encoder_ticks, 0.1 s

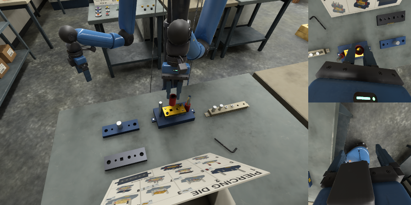R joints 30 8 111 0 -115 0, 428 -416 117, 6 -4 -100, -50 -87 0, 94. L joints -18 17 115 -10 -113 -158, 544 108 217, 36 6 -93, 17 -99 0, 27. Torso joints 767. Base. Camera 935 155 645, -60 -20 -77, -28 96 -3
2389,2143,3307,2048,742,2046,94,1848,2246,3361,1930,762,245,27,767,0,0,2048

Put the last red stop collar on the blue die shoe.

2389,2143,3307,2049,742,2046,94,1793,2244,3361,1928,768,244,0,767,0,0,2048
